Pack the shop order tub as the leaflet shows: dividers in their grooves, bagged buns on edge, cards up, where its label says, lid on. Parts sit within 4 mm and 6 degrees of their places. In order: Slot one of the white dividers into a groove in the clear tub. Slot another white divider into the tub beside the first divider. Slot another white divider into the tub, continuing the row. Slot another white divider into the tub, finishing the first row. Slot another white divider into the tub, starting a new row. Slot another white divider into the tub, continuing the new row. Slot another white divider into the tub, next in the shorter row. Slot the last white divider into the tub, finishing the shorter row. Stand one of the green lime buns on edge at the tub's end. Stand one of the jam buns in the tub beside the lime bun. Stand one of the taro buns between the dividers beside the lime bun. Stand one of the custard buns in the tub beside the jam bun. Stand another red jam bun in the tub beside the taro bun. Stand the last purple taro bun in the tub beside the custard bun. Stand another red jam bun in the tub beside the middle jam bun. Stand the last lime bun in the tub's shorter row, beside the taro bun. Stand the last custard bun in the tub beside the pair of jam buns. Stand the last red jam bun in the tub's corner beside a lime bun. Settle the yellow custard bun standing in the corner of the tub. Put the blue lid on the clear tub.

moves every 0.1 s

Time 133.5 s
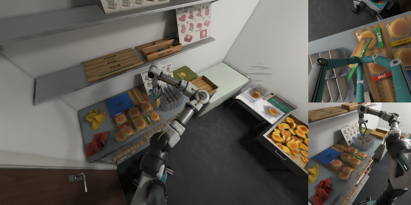C556 R507692392505598481404510525003t500493698i506505698m493505698e573638348 E432556

R521481512504478507500e510483485
R522484513504478507500e510483484
R522486513505478507500e510483483
R523489514505478507500e510484483
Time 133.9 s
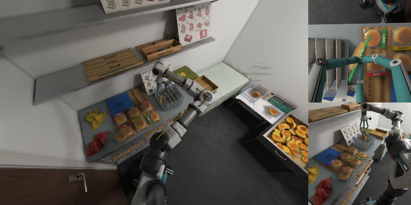C556 R514687396501599485400502503003t500493698i506505698m494505697e577632343 E432556

R524492515505478507500e509485484
R524495516506478506500e508488485
R525497516506479506500e509496487
R523498515506480505500e508503491
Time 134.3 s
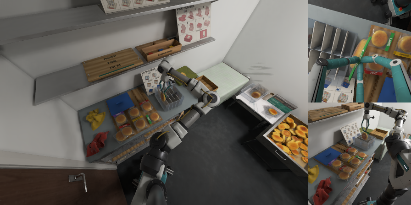C556 R523685403496600492404494474003t500493698i507505698m494505697e580628337 E432556

R521498513505482505500
R517499511505486504500
R512499508504490503500
R506499504502494501500
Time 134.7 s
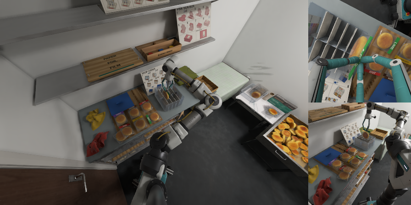C556 R528685407492600496409491458002t500493698i506505698m494505697e583630334 E432556

R502499501501497500500
hold
hold
hold
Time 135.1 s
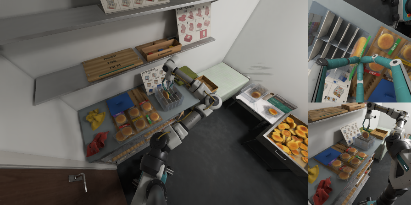C556 R528686408492600496410491457002t500493698i506505698m494505697e583630334 E432556

hold
hold
R498499499
hold
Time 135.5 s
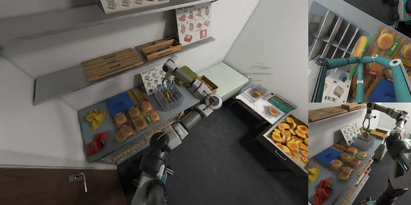C556 R528686408492600496410491457002t500493698i506505698m494505697e583630334 E432556

hold
hold
hold
hold
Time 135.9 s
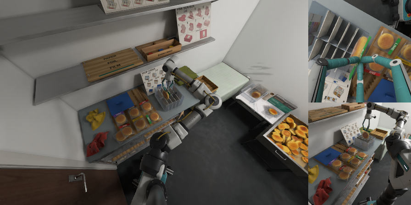C556 R528686408492600496410492457002t500493698i506505698m494505697e583630334 E432556

R499507498500502500500t500503500
R500516497500503500500i501499500m499499500
R500529497500503500500
R500538498500502500500
